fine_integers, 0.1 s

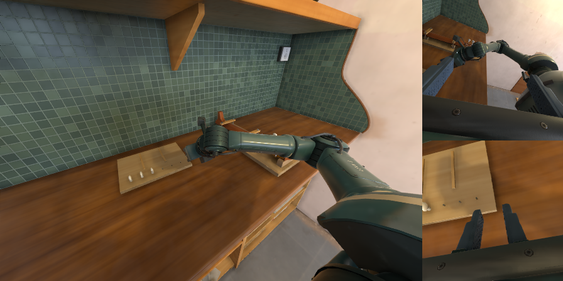R 535 -173 91, 72 7 -69, 11 -99 1, 30. L 347 164 381, 3 -99 -13, -98 -5 19, 110. Base. Head -26 32. Camera 110 -39 429, 76 -37 -53, -44 -90 0
53521,-17283,9131,-28561,-1704,-12137,2984,34703,16417,38119,14168,-11391,10278,11000,0,0,0,-4533,5578

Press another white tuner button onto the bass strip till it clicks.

54855,-12263,8130,-28541,-1718,-12136,2984,34672,16404,38100,14161,-11390,10282,11000,1,0,0,-4531,5575
